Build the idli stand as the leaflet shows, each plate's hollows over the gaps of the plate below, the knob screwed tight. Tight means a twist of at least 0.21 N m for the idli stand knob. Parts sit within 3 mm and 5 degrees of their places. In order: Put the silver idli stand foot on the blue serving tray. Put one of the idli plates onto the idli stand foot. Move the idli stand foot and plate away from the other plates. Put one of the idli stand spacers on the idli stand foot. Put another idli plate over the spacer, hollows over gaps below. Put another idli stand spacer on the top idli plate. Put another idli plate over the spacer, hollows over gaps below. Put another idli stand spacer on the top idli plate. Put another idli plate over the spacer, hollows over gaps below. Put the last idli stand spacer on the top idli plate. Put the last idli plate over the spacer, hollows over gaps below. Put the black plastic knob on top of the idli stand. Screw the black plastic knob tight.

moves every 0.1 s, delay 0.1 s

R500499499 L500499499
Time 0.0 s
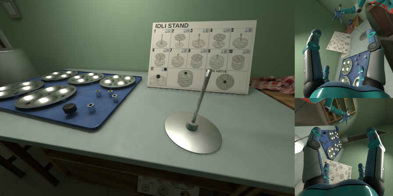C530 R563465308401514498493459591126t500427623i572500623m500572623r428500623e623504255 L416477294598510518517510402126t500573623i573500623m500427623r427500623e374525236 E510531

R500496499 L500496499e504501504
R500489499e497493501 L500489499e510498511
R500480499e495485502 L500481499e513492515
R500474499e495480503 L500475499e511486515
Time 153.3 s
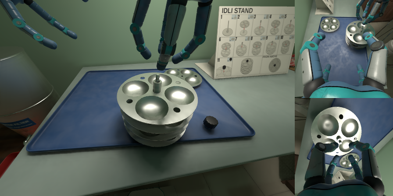C541 R510515295488598518512484598045t500470623i529500623m500528623r471500623e586471304 L460502316578562507550444434115t500564623i563500623m500436623r436500623e371467258 E494542

R523512536494510506500
R524516538494511506500
R524519538494511506500
R523520538494511506500r499500500
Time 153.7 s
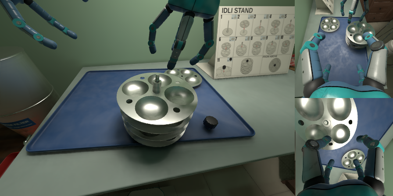C541 R519520310482598511527495596083t500452623i548500623m500548623r452500623e600477299 L460502316578562507550444434115t500564623i563500623m500436623r436500623e371467258 E494542

R523520537494511505500
R523520537494511505500
R524520537494511506500
R524520536494511506500
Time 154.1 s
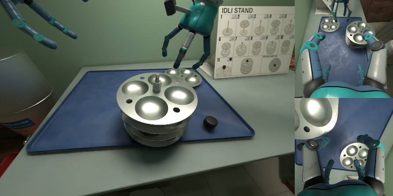C541 R529529327476597504543507590084t500451623i549500623m500549623r451500623e608482295 L460502316578562507550444434115t500564623i563500623m500436623r436500623e371467258 E494542

R523520536494511506500e502509496
R521520535495510506500e497506500
R519518532495509505500e493508501
R517515527496508504500
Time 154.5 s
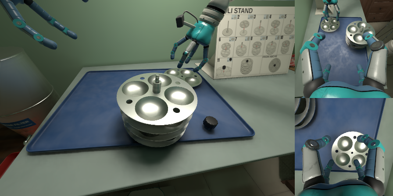C541 R538539343467595500555519581084t500451623i549500623m500549623r451500623e609486293 L460502316578562508550444434115t500564623i563500623m500436623r436500623e371468258 E494542

R512510519497506503500
R508507511498504502500
R504502505
hold
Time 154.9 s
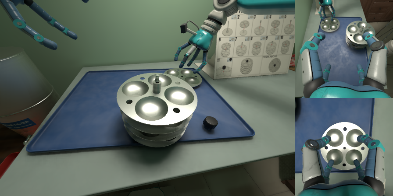C541 R544545352463593497561527574084t500451623i549500623m500549623r451500623e605489294 L460502316578562507550444434115t500564623i563500623m500436623r436500623e371468258 E494542

hold
hold
hold
R500508499501501500500
R500517499
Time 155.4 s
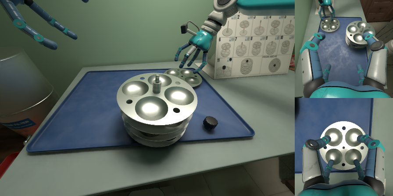C541 R544545353463593497562527574084t500451623i549500623m500549623r451500623e605489294 L460502316578562507550444434115t500564623i563500623m500436623r436500623e371468258 E494542

R500518498500501500500
R500514499
R499511499
R499509499
